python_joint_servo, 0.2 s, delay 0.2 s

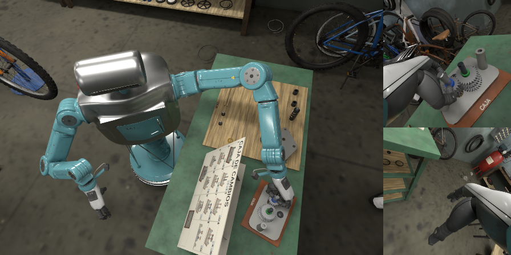R joints 31 42 -22 144 31 -107 48, 425 -226 17, -10 0 -100, 100 0 -10, 96, tips 15 -12 123, 21 106 124, 4 106 125. L joints -26 132 8 91 90 -22 71, 624 458 86, 10 -17 -98, -88 -48 0, 8, tips 17 -30 107, 19 -62 109, 7 -45 62. Torso joints 170. Base. Camera 741 138 1026, -49 8 -87, 26 96 -6
right.servo_j([0.543, 0.728, -0.392, 2.510, 0.539, -1.866, 0.829])
right.gripper.move(0.096)
right.move_thumb(0.015, -0.012, 0.123)
right.move_index(0.021, 0.106, 0.124)
right.move_middle(0.004, 0.106, 0.125)
left.servo_j([-0.454, 2.299, 0.142, 1.588, 1.566, -0.385, 1.240])
left.gripper.move(0.008)
left.move_thumb(0.017, -0.030, 0.107)
left.move_index(0.019, -0.062, 0.109)
left.move_middle(0.007, -0.045, 0.062)
torso.move(0.170)
base.move(0.000, 0.000, 0.000)

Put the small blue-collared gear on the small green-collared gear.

left.servo_j([-0.454, 2.299, 0.142, 1.588, 1.568, -0.385, 1.239])
left.gripper.move(0.015)
left.move_thumb(0.017, -0.025, 0.107)
left.move_index(0.018, -0.068, 0.108)
left.move_middle(0.007, -0.045, 0.063)
